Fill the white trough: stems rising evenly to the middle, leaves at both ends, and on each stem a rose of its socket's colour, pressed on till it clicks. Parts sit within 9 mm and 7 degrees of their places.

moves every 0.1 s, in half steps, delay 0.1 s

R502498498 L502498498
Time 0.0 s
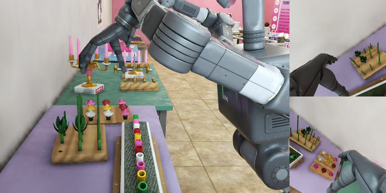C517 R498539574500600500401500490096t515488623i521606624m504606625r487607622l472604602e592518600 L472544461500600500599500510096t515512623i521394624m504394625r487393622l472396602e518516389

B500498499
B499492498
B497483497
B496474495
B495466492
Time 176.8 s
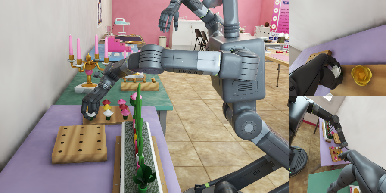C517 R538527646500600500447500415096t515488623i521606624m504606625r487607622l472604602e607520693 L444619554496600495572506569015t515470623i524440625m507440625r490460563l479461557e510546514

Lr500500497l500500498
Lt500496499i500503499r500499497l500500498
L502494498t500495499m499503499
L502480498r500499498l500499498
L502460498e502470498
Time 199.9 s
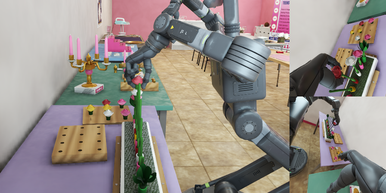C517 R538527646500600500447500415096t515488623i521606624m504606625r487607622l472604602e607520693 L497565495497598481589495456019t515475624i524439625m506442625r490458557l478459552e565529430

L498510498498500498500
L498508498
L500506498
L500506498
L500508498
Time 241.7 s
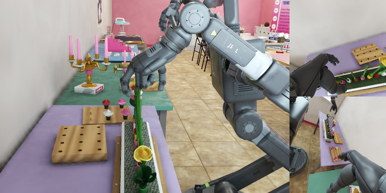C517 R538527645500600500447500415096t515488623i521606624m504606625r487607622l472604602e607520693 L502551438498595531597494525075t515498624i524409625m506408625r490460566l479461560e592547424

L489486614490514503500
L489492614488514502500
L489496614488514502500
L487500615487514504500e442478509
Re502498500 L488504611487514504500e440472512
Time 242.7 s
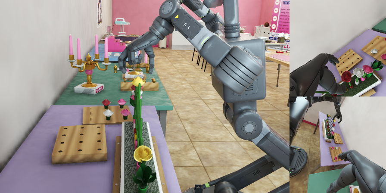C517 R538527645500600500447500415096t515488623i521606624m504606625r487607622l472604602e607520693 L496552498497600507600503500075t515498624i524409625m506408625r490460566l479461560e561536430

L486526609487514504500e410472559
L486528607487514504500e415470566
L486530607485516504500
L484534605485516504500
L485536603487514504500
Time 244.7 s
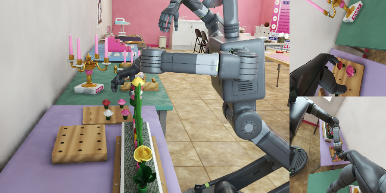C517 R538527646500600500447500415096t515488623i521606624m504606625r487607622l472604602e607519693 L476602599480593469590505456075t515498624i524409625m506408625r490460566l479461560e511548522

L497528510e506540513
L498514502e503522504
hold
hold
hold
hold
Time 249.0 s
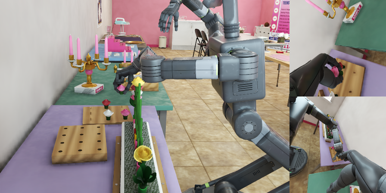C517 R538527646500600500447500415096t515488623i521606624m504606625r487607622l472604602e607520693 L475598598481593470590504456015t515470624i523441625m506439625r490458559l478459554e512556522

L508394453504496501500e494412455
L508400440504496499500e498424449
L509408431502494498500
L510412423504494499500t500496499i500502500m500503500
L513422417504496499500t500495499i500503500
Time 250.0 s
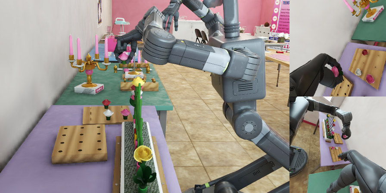C517 R538527646500600500447500415096t515488623i521606624m504606625r487607622l472604602e607520693 L481554559484596476593507464013t515469624i523442625m507440625r490458558l478459553e514530487

L514460393504494499500i500502499e543480405
L514466389504494499500t501496499m499504499e551484402
L516472389506492499500r500501501e555498404
L517478387506492499500e556514410
L515478387504494499500r500501501l501500501e561516415
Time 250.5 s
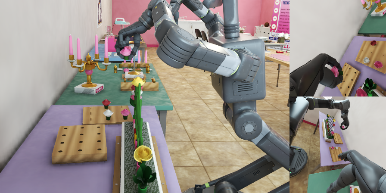C517 R538527646500600500447500415096t515488623i521606624m504606625r487607622l472604602e607520693 L485545530486597481595508471014t515470624i524442625m506440626r490458558l478459553e526527461

L515486387504494499500r500500501e567522420
L515490385504494499500e575526421
L515494385504494499500e578528429
L515500385506494499500e583530436
L515502387506494499500e586530443
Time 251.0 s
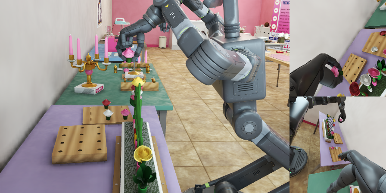C517 R538527646500600500447500415096t515488623i521606624m504606625r487607622l472604602e607520693 L489543500487598485597509476014t516470624i524442625m506440626r490458559l479459554e545534440

L517506385504494499500
L517510385504494499500
L515512387504494499500
L515516387504494499500
L514520389504494499500t500495499m500504498
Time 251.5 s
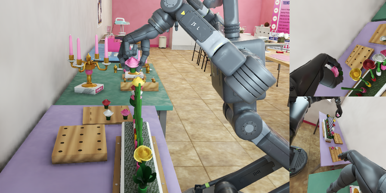C517 R538527645500600500447500415096t515488623i521606624m504606625r487607622l472604602e607520693 L494546467489599489598509482014t516470624i524442625m506440626r490458559l479459554e573543426

L514524391504494501500
L514528393504494501500t500494499m500504498r500500499l500500499
L514532391
L514536395502496498500
L514542395504496499500r500499499
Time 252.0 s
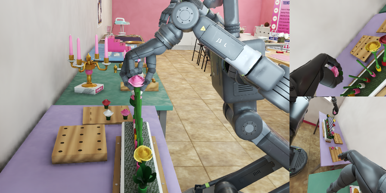C517 R538527645500600500447500415096t515488623i521606624m504606625r487607622l472604602e607520693 L498553440490599492599509487013t515469624i524442625m506440625r490458558l478459553e589546424

L513544401504496501500
L511546413502496500500
L509546429
L506544456500498500500
L503538480
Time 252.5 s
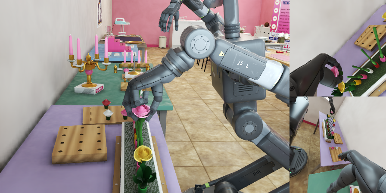C517 R538527645500600500447500415096t515488623i521606624m504606625r487607622l472604602e607520693 L501566417491599495599509490013t515469624i524442625m506440625r490457558l478459553e600546424

L501522492
L500506500
hold
hold
hold
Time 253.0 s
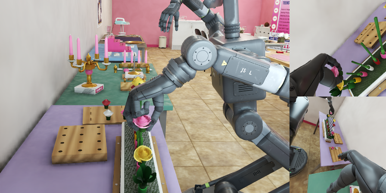C517 R538527645500600500447500415096t515488623i521606624m504606625r487607622l472604602e607520693 L502570416491599495599509490013t515469624i524442625m506440625r490457558l478459553e603546424

hold
L498500504
L495500505
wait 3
L499512506
L499524510
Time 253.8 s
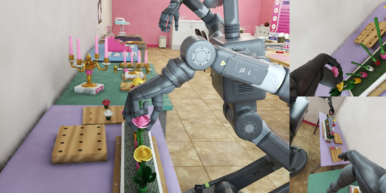C517 R538527645500600500447500415096t515488623i521606624m504606625r487607622l472604602e607520693 L501570416491599495599509490013t515469624i524442625m506440625r490457558l478459553e602546424

L499520508
hold
hold
hold
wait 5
L502504500502498502500e506506501
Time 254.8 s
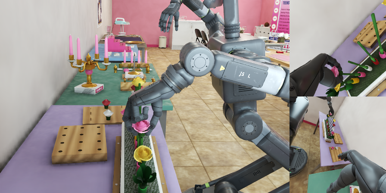C517 R538527645500600500447500415096t515488623i521606624m504606625r487607622l472604602e607520693 L501574417491599495599509490013t515469624i524442625m506440625r490457558l478459553e604546424

L502510500501498504500e512508502
L502512502
L499508504500500502500
L499506504
L498506504
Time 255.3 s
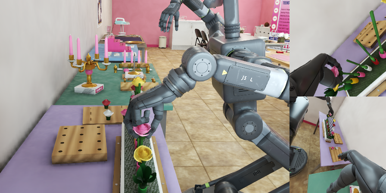C517 R538526645500600500447500415096t515488623i521606624m504606625r487607622l472604602e607520693 L502576418488599495599511491013t515469624i524442625m506440625r490457558l478459553e606547425

L498506504
L499506504
L500504502
hold
hold
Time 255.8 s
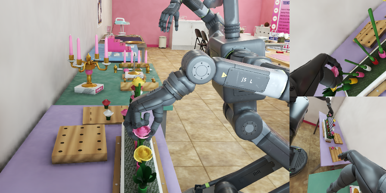C517 R538527645500600500447500415096t515488623i521606624m504606625r487607622l472604602e607520693 L501578418488599495599511491013t515469624i524442625m506440625r490457558l478459553e606547425

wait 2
L499502504t500497499i500501500m500502499
L499506506t501500500i500501500m500501500
L499506504t500501500i500499500m500499500
Lt500502500i500498500m500498500
Lt500502500i500497500m500498500
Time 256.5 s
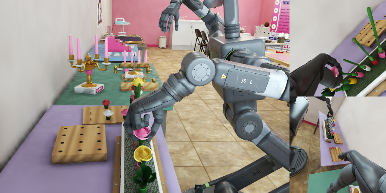C517 R538527645500600500447500415096t515488623i521606624m504606625r487607622l472604602e607520693 L501579419488599495599511491015t516471624i524442625m506439626r490457558l478459553e606547425

L498496500502500498500t500503500i500497500m500497500
L499486494513502496500t500508500i500490500m500491500r500501502l500500502
L498474488525502493500t500513500i500485500m500486500r500502504l500500503
L498468484534504490500t500516500i500481500m500483500r500500504l500501503
L498468484536504488500t500511500m500488500r500500504l500500503
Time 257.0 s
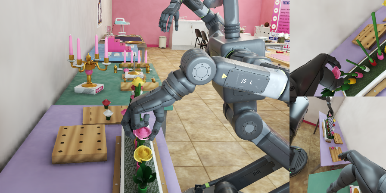C517 R538527645500600500447500415096t515488623i521606624m504606625r487607622l472604602e607520693 L502576418491599505599509492035t515479624i524430625m506429626r490459560l478459555e604547424

L498470486534504490500t500505500l500500502
L498472488531504492500r500500502l500500502
L497480494519502494500r500500502
hold
L500498502r500501501
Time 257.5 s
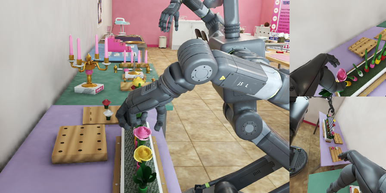C517 R538527645500600500447500415096t515488623i521606624m504606625r487607622l472604602e607520693 L502569415499595532599504490057t515490624i524417625m506417626r490459564l478460558e593547424

Lr500501501l501501501
hold
hold
Lt500494500i500506500m500506500
Lt500488500i500512500m500512500
Lt500488500i500512500m500512500
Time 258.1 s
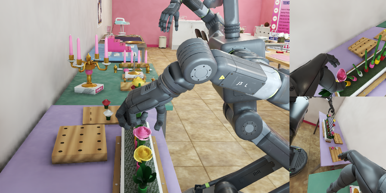C517 R538527645500600500447500415096t515488623i521606624m504606625r487607622l472604602e607520693 L502569415499595532599504490055t515488624i524419625m506419626r490460566l479461559e593547424

Lt500489500i500512500m500513500
Lt500490500i500507500m500506500
Lt500495500i500505500m500506500
Lt500496500i500503500
Lt500499499i500501500m500502499
